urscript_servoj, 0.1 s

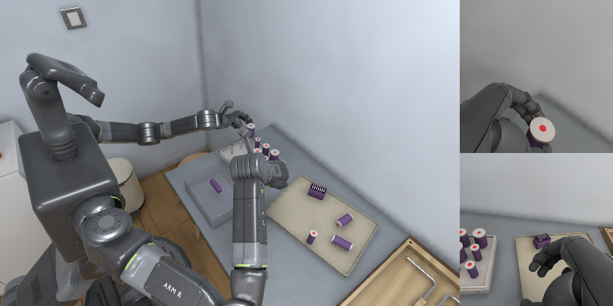R joints 86 69 -55 121 71 -79 79, 499 -260 221, 12 41 -90, 93 -36 -4, 37, tips 15 21 124, 24 73 125, 6 74 125, -10 40 66, -21 39 60. L joints 61 12 -46 91 1 -77 114, 685 32 132, 59 -53 -60, -67 -75 1, 30, tips 15 -24 124, 24 -68 125, 6 -69 125, -10 -42 56, -22 -41 51. Torso joints 189. Base. Camera 118 -588 823, 42 56 -71, 80 -59 0
servoj([1.5005, 1.2103, -0.9682, 2.1173, 1.2397, -1.3847, 1.3869]) # right
rq_move(156) # right
set_thumb([0.015, 0.021, 0.124]) # right
set_index([0.024, 0.073, 0.125]) # right
set_middle([0.006, 0.074, 0.125]) # right
set_ring([-0.010, 0.040, 0.066]) # right
set_little([-0.021, 0.039, 0.060]) # right
servoj([1.0571, 0.2094, -0.8091, 1.5951, 0.0133, -1.3504, 1.9908]) # left
rq_move(176) # left
set_thumb([0.015, -0.024, 0.124]) # left
set_index([0.024, -0.068, 0.125]) # left
set_middle([0.006, -0.069, 0.125]) # left
set_ring([-0.010, -0.042, 0.056]) # left
set_little([-0.022, -0.041, 0.051]) # left
set_torso([0.189])
set_base([0.000, 0.000, 0.0000])

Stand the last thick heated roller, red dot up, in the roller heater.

servoj([1.4987, 1.2104, -0.9693, 2.1174, 1.2384, -1.3830, 1.3871]) # right
set_index([0.024, 0.072, 0.125]) # right
set_middle([0.006, 0.073, 0.125]) # right
servoj([1.0569, 0.2195, -0.8266, 1.5896, 0.0158, -1.3372, 2.0085]) # left
rq_move(214) # left
set_thumb([0.016, -0.035, 0.122]) # left
set_index([0.023, -0.062, 0.124]) # left
set_middle([0.006, -0.063, 0.123]) # left
set_ring([-0.011, -0.042, 0.056]) # left
set_base([0.000, 0.000, 0.0003])
